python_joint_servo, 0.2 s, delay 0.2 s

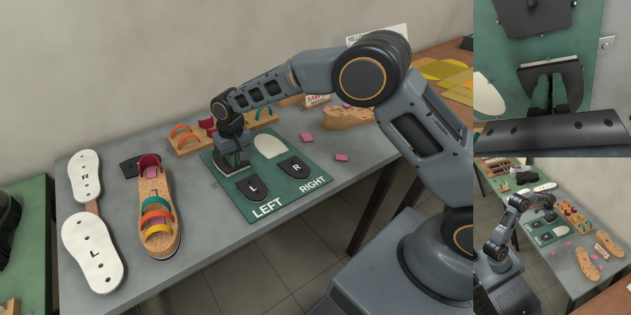R joints -17 43 80 -1 56 -157, 580 153 43, 1 -1 -100, 11 99 -1, 7. Torso joints 467. Base. Camera 91 467 555, 63 -42 -66, -59 -81 -5
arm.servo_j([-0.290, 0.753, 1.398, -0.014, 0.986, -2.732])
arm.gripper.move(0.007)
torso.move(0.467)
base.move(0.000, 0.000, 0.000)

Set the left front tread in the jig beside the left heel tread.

arm.servo_j([-0.288, 0.769, 1.408, -0.012, 0.952, -2.737])
arm.gripper.move(0.019)
